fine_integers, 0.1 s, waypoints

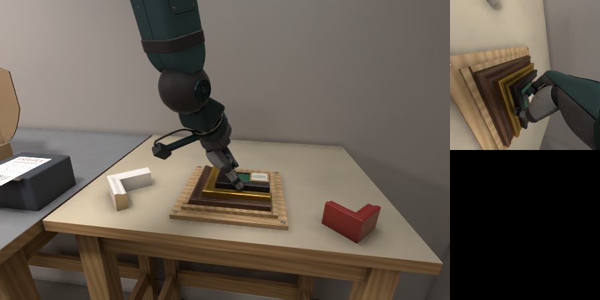R 548 -190 44, 5 -53 -85, 92 36 -17, 11, tips 15 30 124, 15 68 125, 6 45 63. Camera 98 -302 296, 89 28 -36, 31 -95 2
54768,-18957,4432,14841,22829,-6130,1111,1474,3020,12431,1499,6751,12540,642,4513,6319

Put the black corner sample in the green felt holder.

54768,-18953,4445,14835,22832,-6127,2162,1474,2120,12431,1490,7229,12558,642,4413,6819
